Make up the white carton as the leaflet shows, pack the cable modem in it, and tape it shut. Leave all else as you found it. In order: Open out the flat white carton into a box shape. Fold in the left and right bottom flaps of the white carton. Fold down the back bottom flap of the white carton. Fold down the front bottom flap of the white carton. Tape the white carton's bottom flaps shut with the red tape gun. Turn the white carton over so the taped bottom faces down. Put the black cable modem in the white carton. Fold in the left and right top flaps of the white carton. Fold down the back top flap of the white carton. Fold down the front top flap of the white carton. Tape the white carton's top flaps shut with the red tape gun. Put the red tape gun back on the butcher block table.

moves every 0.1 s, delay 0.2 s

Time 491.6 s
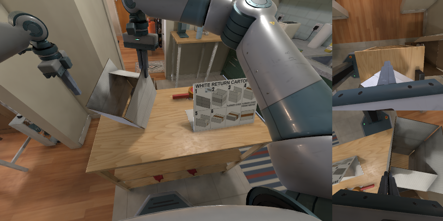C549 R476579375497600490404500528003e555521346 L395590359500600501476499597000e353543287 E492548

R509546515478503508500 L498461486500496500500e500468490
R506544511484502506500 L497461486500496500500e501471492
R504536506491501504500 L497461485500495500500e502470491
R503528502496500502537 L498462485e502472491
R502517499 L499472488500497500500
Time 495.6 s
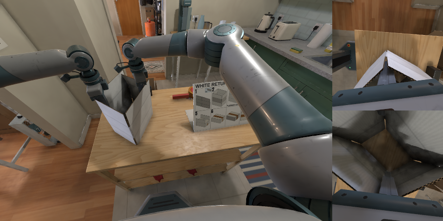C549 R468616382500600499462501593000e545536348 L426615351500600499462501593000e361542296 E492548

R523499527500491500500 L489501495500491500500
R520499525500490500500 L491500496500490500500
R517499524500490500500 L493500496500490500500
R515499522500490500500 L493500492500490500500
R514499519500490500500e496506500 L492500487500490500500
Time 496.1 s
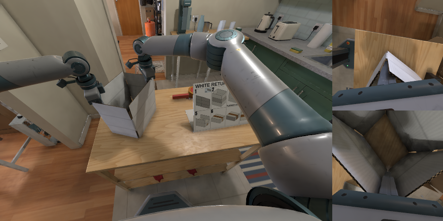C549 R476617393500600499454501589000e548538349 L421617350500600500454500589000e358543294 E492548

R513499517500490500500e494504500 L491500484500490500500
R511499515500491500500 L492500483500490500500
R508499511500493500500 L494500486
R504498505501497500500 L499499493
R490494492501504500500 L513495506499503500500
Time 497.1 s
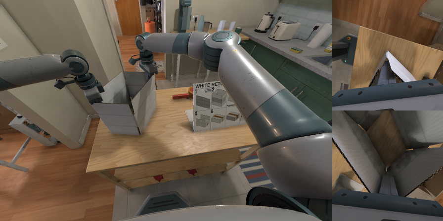C549 R474612397500600500446500584000e544535348 L425612350500600499446500584000e361540295 E492548

R495433495e485468490 L508432502e511468503
R496436498500502501500e486472490 L508435501501503499540e510470502
R495450507500513507500e494482494 L512448501506515495540e501482495
R493465517500525513500e505492498 L517463501511529491540e491496488
R492481527500537519500e516502503 L521477500516541487540e482511481
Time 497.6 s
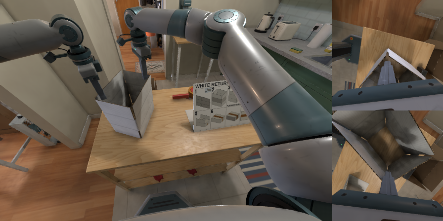C549 R471588395500600500449500586000e540523345 L428588352501600500449500586024e364527297 E492548

R491490534501544523500e525507506 L525484499519547485540e477520479
R491495538501548525500e530510507 L526488498521550484540e476526478
R492496538501547525500e532511506 L526489497520548484539e478528481
R495497529501535519500e522509505 L520491497515535488500
L512494497509521493500
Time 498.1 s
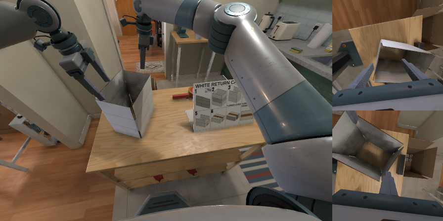C549 R467582407476597507499492600000e549523346 L436579352523596516501484599128e356533289 E492548

R499498506
hold
hold
hold
R501513501 L500514499
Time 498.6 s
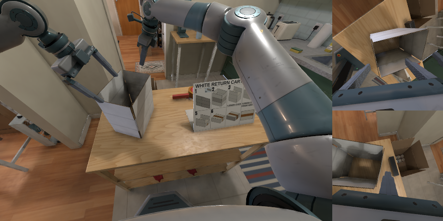C549 R465581413466593515524493597000e553524347 L440577352535592518523473593128e354536286 E492548

R500527502500500501500 L498528500
R499540502 L497540501
R499542499 L498541503
R498529490e504513503 L501529508
R497514481 L505514514
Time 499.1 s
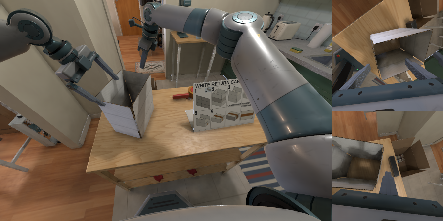C549 R465587414465593515524493597000e553528348 L439584352535592518523473593128e353540286 E492548

R495502470 L507503522e512499517
R494500463 L509502527
R493506461 L509505531
R492512462 L509510531
R492519465 L508515530500500500500
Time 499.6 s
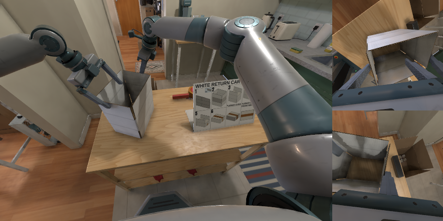C549 R463595405465592515524493597000e559529348 L441592360535592518523473593128e356543291 E492548

R493524468e502505501 L508521528499499500500
R494530473 L508527525496500501500
R496533478 L507533522492500501500
R497533484 L506538518488500502500
R498531489 L504541514485500503500
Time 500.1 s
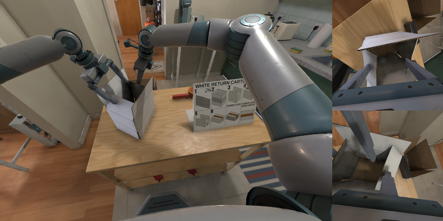C549 R460602394465592517524492597000e561529349 L443598370535593514523477595128e363547301 E492548

R498525493 L503539509485500504500
R500518495 L502538507488499503500e524513522
R504499493 L502535505494499502500
R508475490 L501535504
R511455487e514473493 L499535504
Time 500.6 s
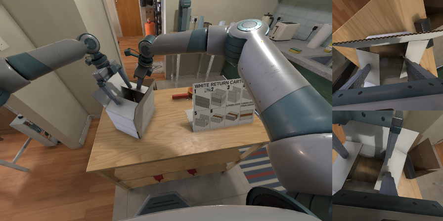C548 R459608393465592517524492597000e560532350 L444607375531595493525500597128e374549312 E492548

R515442491e518465490
R518438486e520463488
R522439480500500500500
R530455472
R536473466
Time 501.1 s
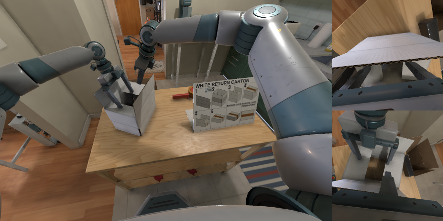C549 R464593387465592515524493597000e567522345 L444615374530595491525501597128e375552310 E492548

R540491463
R539504464e542495490 L501502499
R528523472e529506496
R513537483e512513502
R494534494e492516508
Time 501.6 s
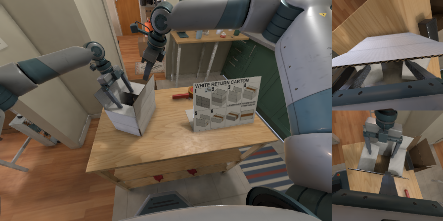C549 R478583374465592516524493597000e584514341 L444615375530595492524500597127e374552310 E492548

R480521501
R472511505
R471509505
R471512506
R473516506
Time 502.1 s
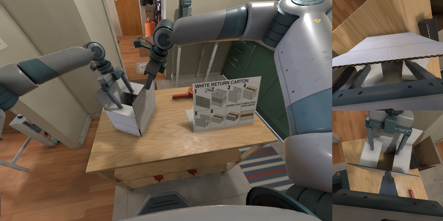C549 R474593373465593515524493597000e578518344 L444615375530595492524500597127e374552311 E492548

R474520508
R476524511
R481527514e477518507
R486528516e480521507
R492521514e486516505
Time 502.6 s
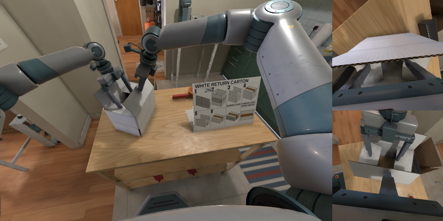C549 R464599376465592515524493597000e568523347 L444615375530595493524500597127e374552311 E492548

hold
hold
hold
hold
R506502509501502500500 L498480499500504501500
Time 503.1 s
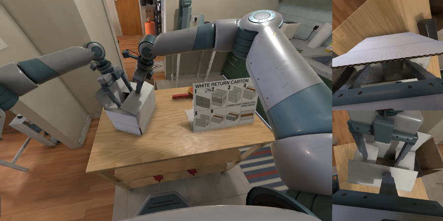C549 R461605379465592514524494597000e565527348 L444615375530595493525499597127e374552311 E492548

R510503515501503500500 L495458501502509501500e505478503
R510506515 L492438503503513502500e508466504
R507509510 L491430503504515502460
R502512505500501499500 L492429503504516503460
R500515503 L491435502505520503460
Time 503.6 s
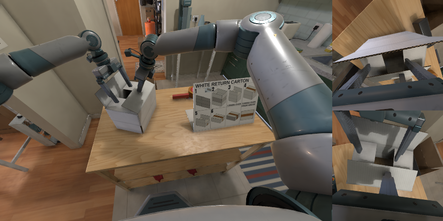C549 R462605383464592516526494596000e567527348 L442600376528596492535497594111e376544311 E492548

R500517502 L487453498509531506474
R501517502 L484471494512545508500e503482499
L482486490516555510500e495490495
L481494488517560510500e489494491
L480497488518562510500e484497487
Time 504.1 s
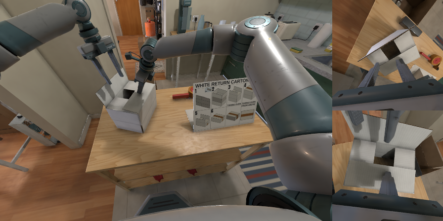C549 R462610384465592515526494596000e565530348 L437583375517598494573491568062e377534311 E492548

L480499488517562510500
L482503490516559510500
L484510491514553509500
L489524494510537506500
L496536496506521504500
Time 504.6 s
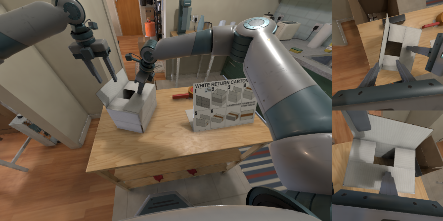C549 R462610384465592516526494596000e565530349 L429583371505599509600496492062e369535305 E492548

L509532495
L522521493e506508507
L529512492
L533510491
L531515491
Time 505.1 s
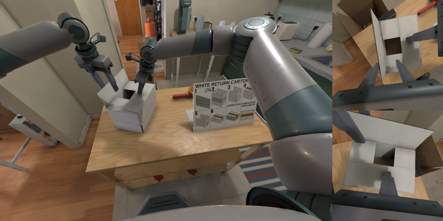C549 R462610384465592516526494596000e565530349 L432593369503599514597500474062e368540304 E492548

L529520491
L526524493
L523527494
L520530495
L516531495
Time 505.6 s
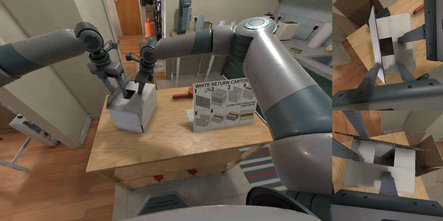C549 R462610384465592516526493596000e565530349 L442599367502599514597502474063e372543309 E492548

L513530496
L508529497
L504524498
L502518499
hold
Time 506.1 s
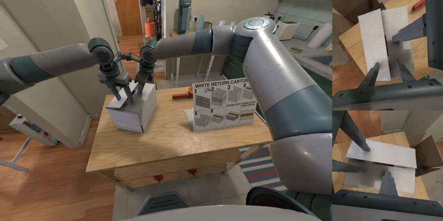C549 R462610384465592516526494596000e565530349 L446609366503599514597501474062e373548310 E492548

hold
hold
R516489500500500499540
R531477502501499497540e522484495
R548476510501497490540e521478493 L500507500
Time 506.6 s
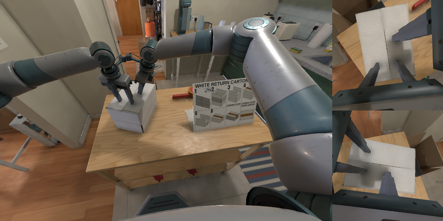C549 R462610385465592516526493596002e565531349 L446611366503599514597500474062e373550310 E492548

R559482523502495483540e511479494
R566497534502493476540e497488497
R567506540501491473520e488496500
R568515542500491472500e482502502
R568519542500491471500
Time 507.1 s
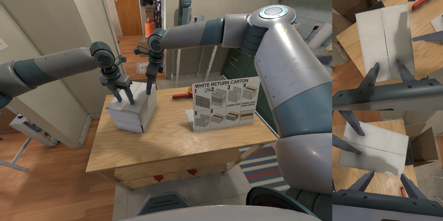C549 R484605393484597516518486598100e570524347 L447611366504599513597500474062e373550310 E492548

R567525541499491471500
R565530540498491471500
R563535538497491471500e465528507
R561539537497491471500e460534507
R559541536496491471500e456541505
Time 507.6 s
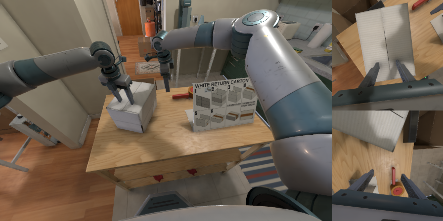C549 R509615409519597514500486599100e561529349 L447611365504599513597500474062e373549310 E492548

R557542535496491472500e455553505
R553542532495492473500e454564502 Le501502501
R549540529495493475500e452572498
R538532522495495480500e455565493
R525521512497497487500
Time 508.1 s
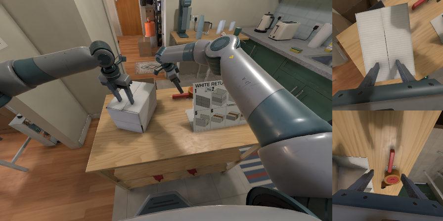C549 R529629421548587512486494599100e549542350 L447611365503599513597500474062e373549310 E492548

hold
hold
R502501500501499498500
hold
hold
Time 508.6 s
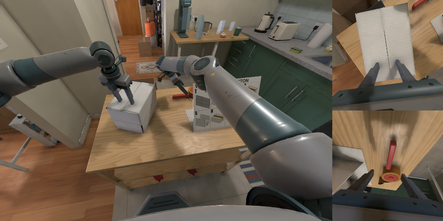C549 R536636426560579511482500598100e539558349 L447611365504599513597500474062e373549310 E492548

R501500499
hold
hold
R501500499
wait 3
R505516498500498500500
R509532498500496500500
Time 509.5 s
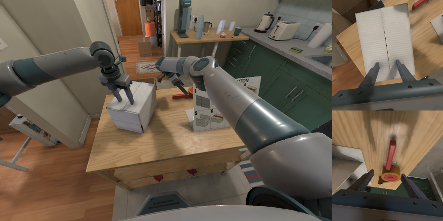C549 R536636426560579511482500598100e538559349 L447611365504599513597500474062e373549310 E492548

R511544498500495500500
R510545498
R507541498500497500500
R504535498
R502524498
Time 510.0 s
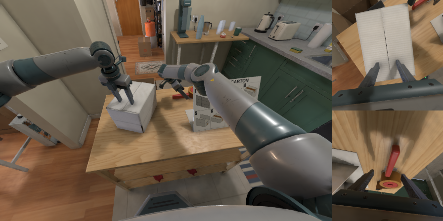C549 R539650426560579514477500597100e540567348 L447611365503599513597500474062e373549310 E492548

R501513499
hold
hold
hold
hold
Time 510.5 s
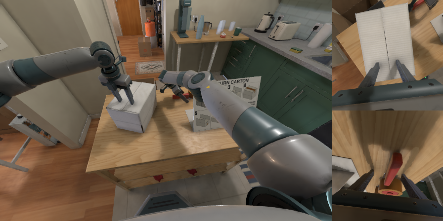C549 R540657426560579514476500597100e538572347 L447611365504599513597500474062e373549310 E492548

R501499498500500501460
R501499498500500501460
R502499499500500500460
R501499499500500500460
R501499499500500500460
R501500499500500500477
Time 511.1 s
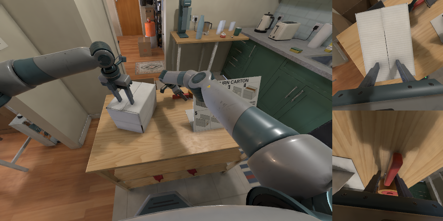C549 R540657426560579515476500597035e539572347 L447611365504599513597500474062e373549310 E492548

hold
hold
R501500498
hold
hold
hold
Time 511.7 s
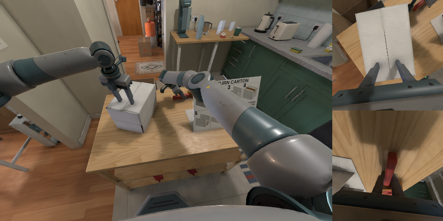C549 R540657426560579514476500597022e539572347 L447611366504599513597500474062e373549310 E492548

R500477499
R498456499500500501500
R490437500503501507500
R480431500505501513500
R467433500508502520500
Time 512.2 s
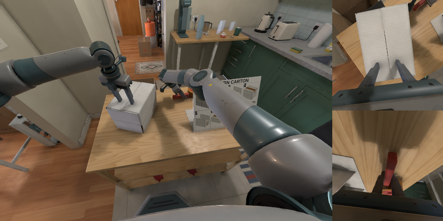C549 R539653426559580514476500597022e541568348 L447611365504599513597500474062e373549310 E492548

R458435501509503525500
R452437501509504528500
R449437501509504530500e533461498
R448437501508504531500e530467497
R447436501507504531500e526472496
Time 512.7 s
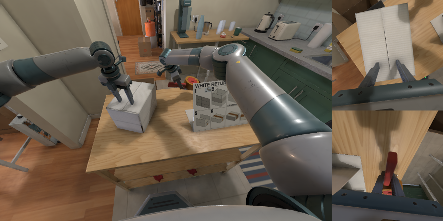C549 R527629426537591520481486597022e558547351 L447611365503599513597500474062e373549310 E492548

R447436501506505531500e522479496
R447435501505505532500e520482496
R446435501504505532500e516485496
R447434501503504532500
R447433500502504532500
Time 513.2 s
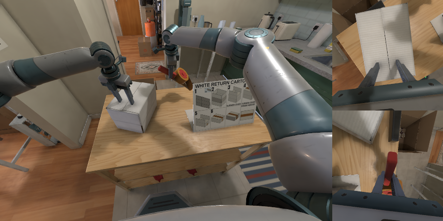C549 R504603427494596528497472596022e571535349 L447611365503599513597500474062e373549310 E492548

R448433500501504532500
R448433500500504532500
R448433500499503532500e499501500
R449432500498503533500e497504501
R451435500497502532500e494506501
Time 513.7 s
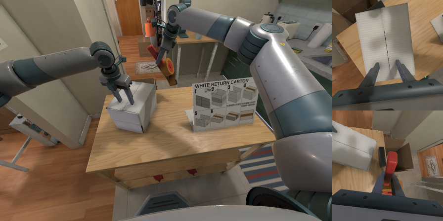C549 R485581427459586530513473596022e574534348 L446611365503599513597500474062e373549310 E492548

R457452502496502528500
R465474504494501522500
R474505508491501515500
R482529512489501510500
R488546514488501506500
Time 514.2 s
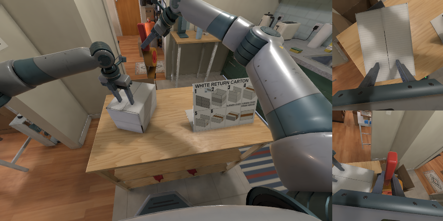C549 R467560427429565527524486596022e572536349 L447611365503599513597500474062e373549310 E492548

R491551513488501505500
R494538509
R497522505495500501500
hold
hold
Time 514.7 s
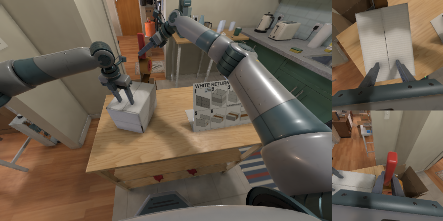C549 R462575432423561517525504597022e561548351 L447611365503599513597500474062e373549310 E492548

hold
hold
R500499493500500502500
R499499487499500504500e514505500
R498500484498500504500
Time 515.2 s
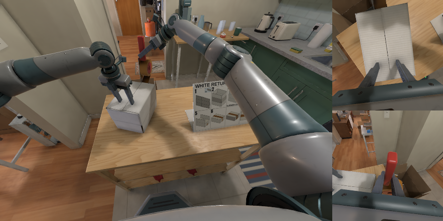C549 R461577433423562516525506597022e559549351 L447611365503599513597500474062e373549310 E492548

R498499485
R499499488
R498498490
R499498492498500501500
hold
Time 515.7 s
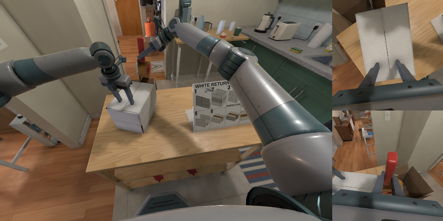C549 R460578428421559517525506597022e566551351 L447611365503599513597500474062e373549310 E492548

hold
R499499496
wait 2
R500497497
R500494498
R500487499
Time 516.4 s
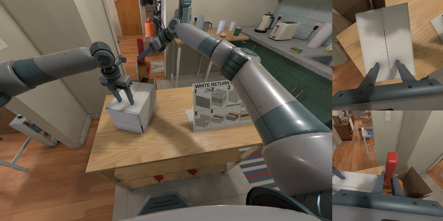C549 R460578428421559517525505597022e567551350 L447611365503599513597500474062e373549310 E492548

R500479498
R500473498
R500470497
R499468495499500500500
R499467494501500500500
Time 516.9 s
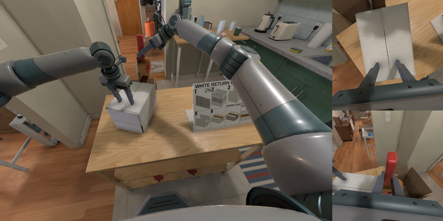C549 R460572428421559517525506597022e565547350 L447611365503599513597500474062e373549310 E492548

R499471492503500499500
R499477490504500499500
R497486485506501499500e514491498
R496495479507501499500e521494498
R494502473507500499500
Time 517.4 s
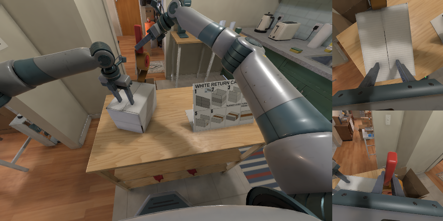C549 R460562426422559518525504597022e566542350 L447611365504599513597500474062e373549310 E492548

R494505470506500499500
R492506465505500499500
R490507459504500498500
R489508457e516493496
R488508457503499498500e513491496
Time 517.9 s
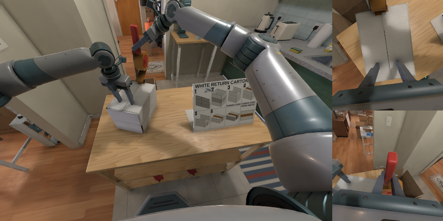C549 R457561416423558526527493596022e577539349 L446611366504599514597500474062e373549310 E492548

R489508458e509491497
R490509462e505493498
R493509472
hold
hold
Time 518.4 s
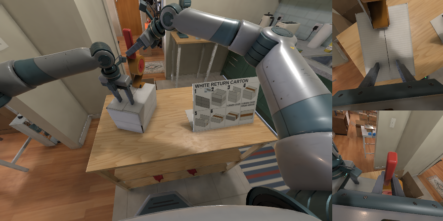C549 R453560401423557528526488596022e582534348 L447611366504599514597500474062e373549311 E492548

hold
hold
L499499500
L498492501499497499500
L494489504494484497500
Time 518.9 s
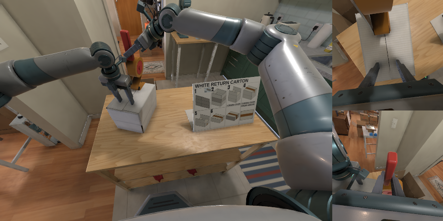C549 R452560398423557528526488596022e582534347 L447611366503599513597500474062e373549311 E492548

L490488508489469493500
L487491511484454491500
L486495513481446489500e505502504
L486497515480441488500
L486498516479440488500
